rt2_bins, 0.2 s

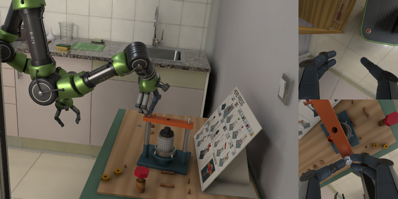R 491 -321 1029, 8 -1 -100, -75 -66 -5, 9, tips 0 -14 129, 12 13 131, -12 12 130. L 232 228 741, 24 1 -97, -97 -5 -25, 59, tips 0 39 145, 12 -37 146, -12 -37 146. Base. Camera 155 -1387 1500, 28 89 -35, 96 -26 9

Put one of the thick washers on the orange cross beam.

0 128 128 125 128 128 128 255 128 128 128 128 128 128 128 128 128 128 128 128 128 128 128 135 128 128 128 128 128 128 128 128 128 128 128 128
